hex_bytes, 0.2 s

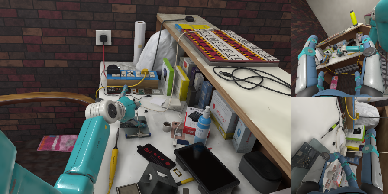R -6 462 708, 43 40 81, 77 -63 -9, 0, tips 0 -6 121, 83 0 119, 0 4 122, -74 0 122. L -566 132 393, 97 7 22, 23 -31 -92, 126, tips 0 73 123, 73 0 123, 0 -73 123, -73 0 123. Camera 528, 3 51 86, 100 -7 0

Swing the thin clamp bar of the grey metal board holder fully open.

7EE7D882F7D576079DFFF800800800800800800800800800800800800800800800800800800000800800800800800800800800800800800800
